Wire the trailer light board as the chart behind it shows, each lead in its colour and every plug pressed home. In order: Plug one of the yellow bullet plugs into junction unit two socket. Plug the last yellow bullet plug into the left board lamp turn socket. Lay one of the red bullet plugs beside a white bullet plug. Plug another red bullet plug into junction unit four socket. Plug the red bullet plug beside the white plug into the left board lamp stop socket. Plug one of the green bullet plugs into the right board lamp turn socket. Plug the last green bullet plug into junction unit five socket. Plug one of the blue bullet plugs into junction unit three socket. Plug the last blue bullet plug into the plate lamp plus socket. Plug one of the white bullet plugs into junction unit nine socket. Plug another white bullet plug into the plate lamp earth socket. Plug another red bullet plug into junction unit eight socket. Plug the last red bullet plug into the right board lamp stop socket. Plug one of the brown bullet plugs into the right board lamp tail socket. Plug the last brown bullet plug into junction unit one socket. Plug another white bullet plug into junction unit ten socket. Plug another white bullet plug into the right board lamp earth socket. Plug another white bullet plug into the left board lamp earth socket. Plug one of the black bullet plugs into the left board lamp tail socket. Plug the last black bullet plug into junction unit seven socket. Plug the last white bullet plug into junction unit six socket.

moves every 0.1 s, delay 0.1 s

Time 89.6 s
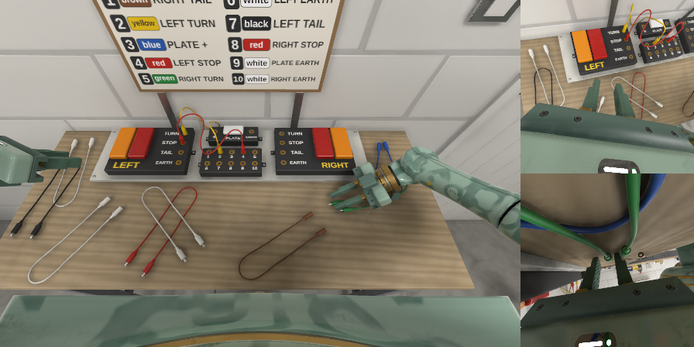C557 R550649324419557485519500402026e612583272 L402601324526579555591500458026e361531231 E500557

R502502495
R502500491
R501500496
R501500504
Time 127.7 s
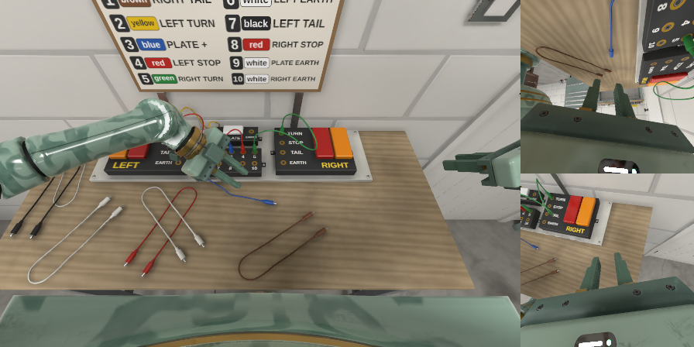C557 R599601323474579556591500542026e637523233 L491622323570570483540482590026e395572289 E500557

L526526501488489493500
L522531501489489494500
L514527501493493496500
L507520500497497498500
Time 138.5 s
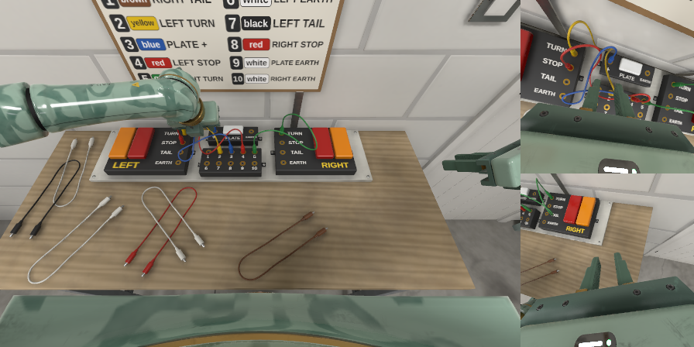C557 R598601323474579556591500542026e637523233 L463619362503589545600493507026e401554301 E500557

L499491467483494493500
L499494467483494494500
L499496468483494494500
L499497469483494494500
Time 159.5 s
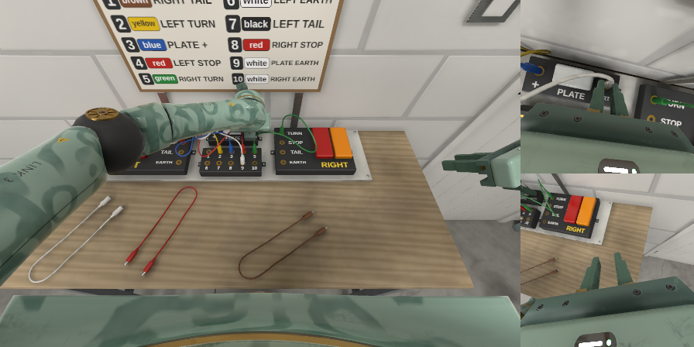C557 R598601324474579556591500542026e637523235 L493641382500585553600500500011e444566308 E500557

hold
L499509498
L499503498
L499501498
hold
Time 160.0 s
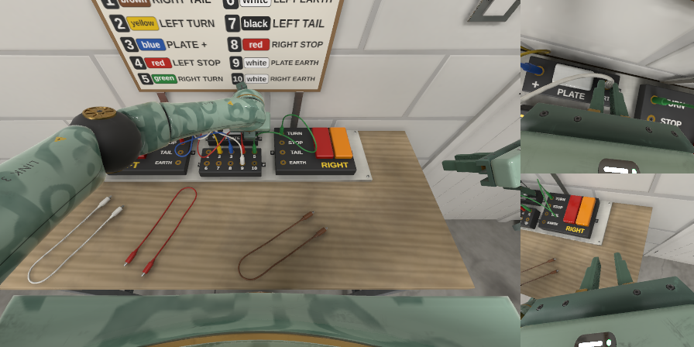C558 R598601323474579556591500542026e637523233 L493640380500586551600500500011e443566307 E500557

hold
hold
L500500498
L500498498
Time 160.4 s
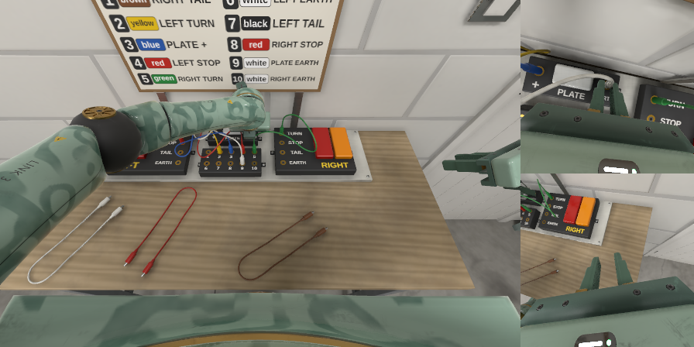C558 R598601323474579556591500542026e637523233 L493641381500586551600500500011e443566307 E500557

hold
hold
hold
L499498498500500500515
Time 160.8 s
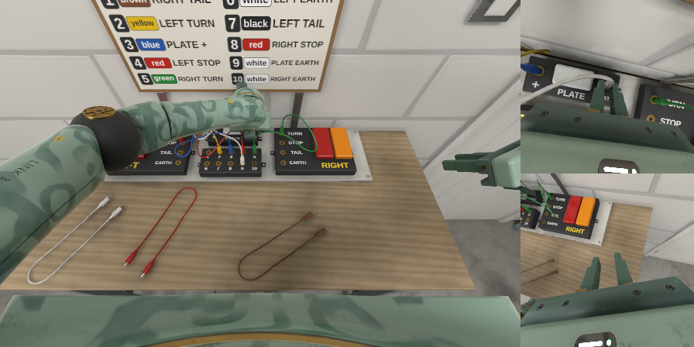C558 R598601323474579556591500542026e637523233 L493641381500586551600500500011e443566307 E500557

hold
hold
hold
hold
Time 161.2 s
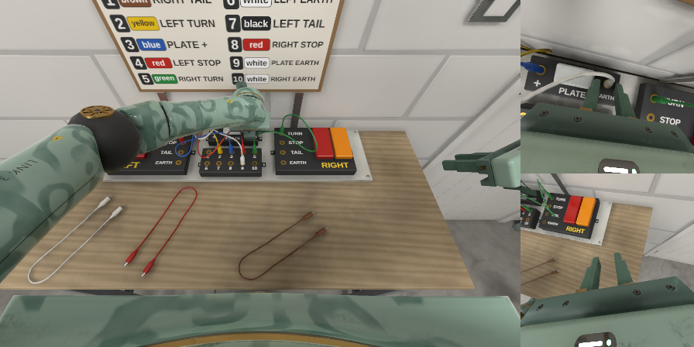C557 R598601323474579556591500542026e637523233 L493640380500586551600500500026e443566307 E500557

L500500500
hold
hold
hold
L500487494
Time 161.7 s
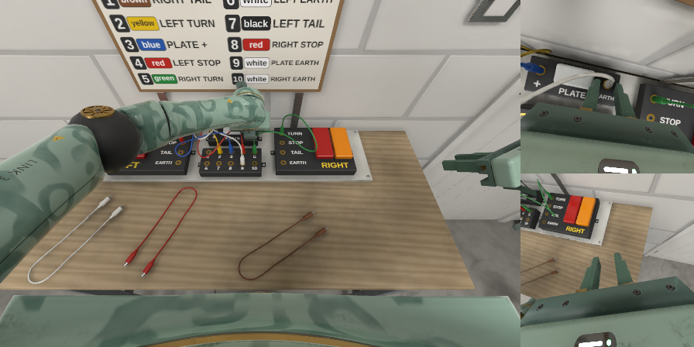C557 R598601323474579556591500542026e637523233 L493640380500586551600500500026e443566307 E500557

L500473487e479482507
L497462480498500500500
L495458473495501501500
L490461465490502502500
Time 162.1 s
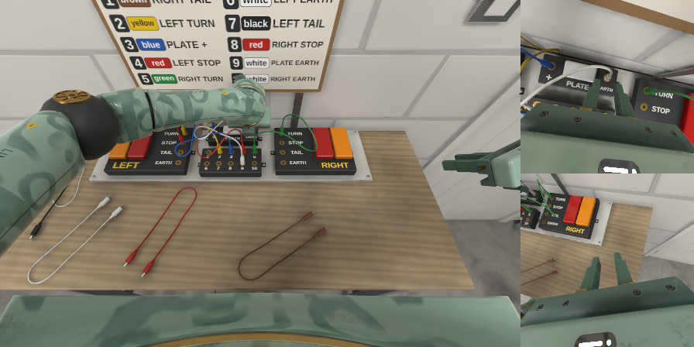C557 R598601323474579556591500542026e637523233 L493630375500587550600500500026e435559309 E500557

L484469459486503503500
L479478456484503503500
L475487454482504503500e473481497
L474495455482504504500
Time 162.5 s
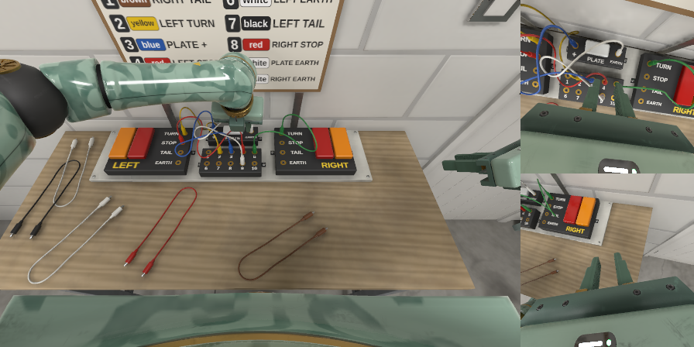C557 R598601323474579556591500542026e637523233 L485616356499595531600503495026e419548309 E500557

L474499456481504504500
L475500458481504504500
L474501459481503504500
L475501461481503504500
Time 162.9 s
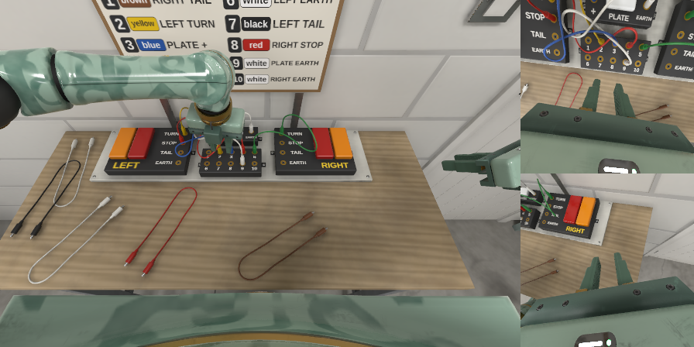C557 R598601323474579556591500542026e637523234 L474615337494600505599506487026e410545307 E500557

L475500461481504504500
L476499461481504504500
L476499461481504504500
L475499461481504504500
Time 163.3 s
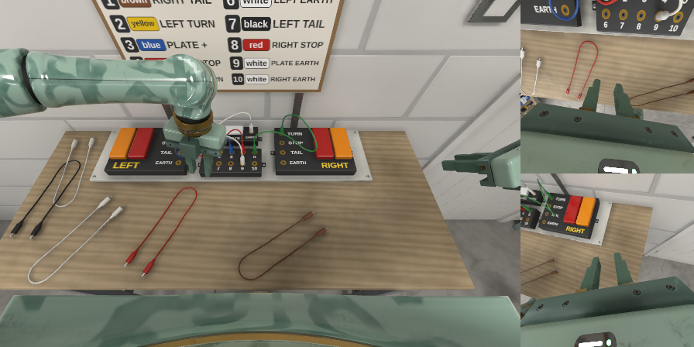C557 R598601323474579556591500542026e637523234 L464616323489598482598507481026e405543305 E500557

L475499462481504504500
L475499461481504504500
L474500460481504504500
L474503460481503504500
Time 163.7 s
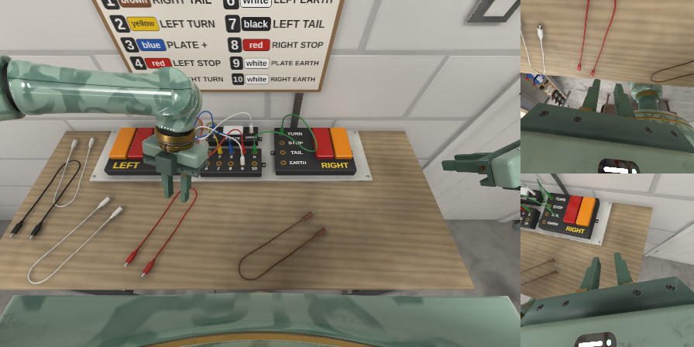C557 R598601323474579556591500542026e637523234 L452615304481587454596506472026e399542302 E500557

L473509459481503504500
L474519461482504504500e493521493
L477529466483504503500
L483537475485503503500
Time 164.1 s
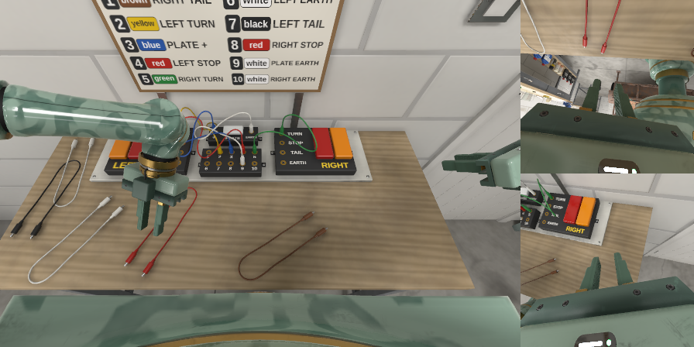C557 R598601323474579556591500542026e637523234 L441621287473570434594503465026e396550298 E500557

L489540483487502503500
L494533490492502502500
L496522495
L498512498500500500500
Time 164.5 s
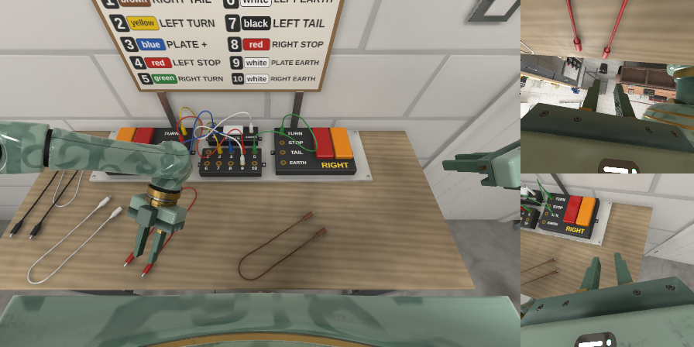C558 R598601323474579556591500542026e637523233 L436635280469557424593500462026e400560298 E500557

L500505499
hold
L500500500
hold
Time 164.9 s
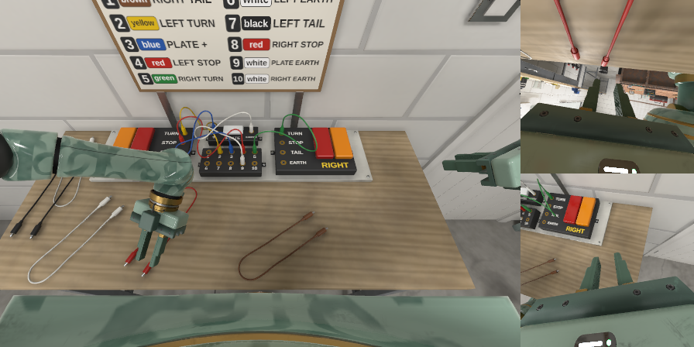C557 R598601323474579556591500542026e637523233 L436639280469557424593500462026e401562298 E500557

hold
L494510497502503499500
L489520495503505499500
L490523495503504499500
L494521497502502499500
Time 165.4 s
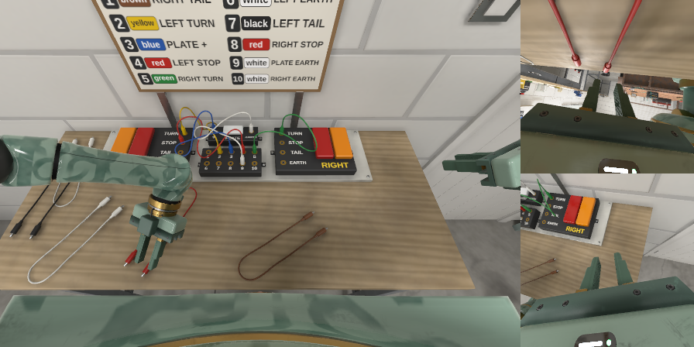C557 R598601323474579556591500542026e637523233 L433645278466559427591500458026e400566295 E500557

L497516499
L499511500501501500500
L500506500
hold
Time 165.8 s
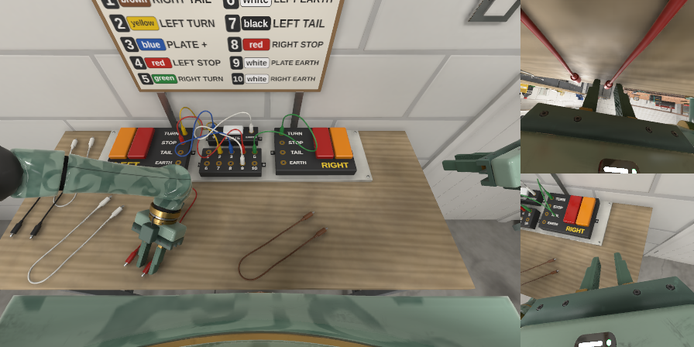C557 R598601323474579556591500542026e637523234 L432650278465560428590500456026e401569295 E500557

hold
L500503499501500499474
L500502499
hold
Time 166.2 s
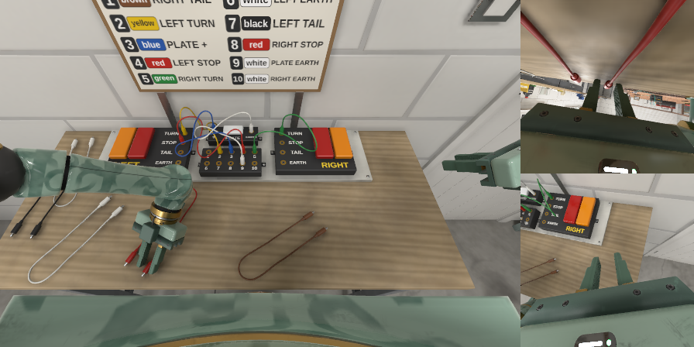C557 R598601323474579556591500542026e637523234 L432650278465560428590500456011e401569295 E500557

hold
hold
hold
L500488499
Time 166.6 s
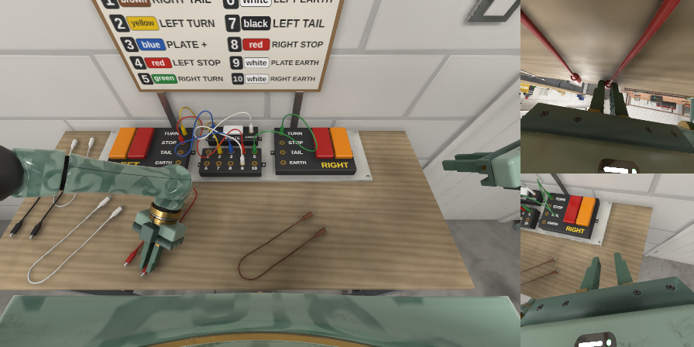C557 R598601323474579556591500542026e637523234 L432650278465560428590500456011e401569295 E500557

L501472500503500499500
L504460505507500496500e479472498
L508455511511500494500e477468496
L513459519514500492500
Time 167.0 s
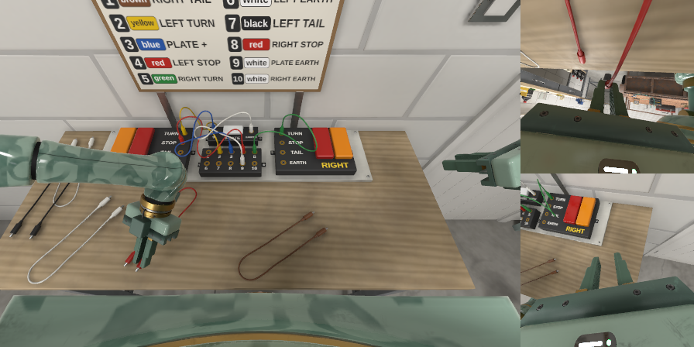C557 R598601323474579556591500542026e637523233 L434635281469570436590500456011e393558294 E500557

L517468526516501492500
L520478531516501492500
L522485533516501491500
L522490533516501491500
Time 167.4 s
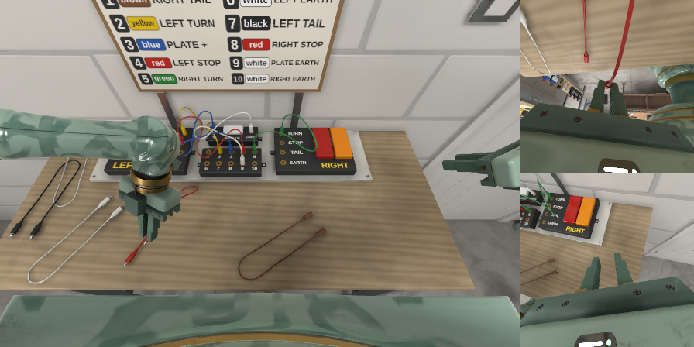C557 R598601323474579556591500542026e637523233 L442624294478587456589499455011e390550294 E500557

L521493533517500491500
L521494533517500491500
L520494531517501491500
L520494531517501491500
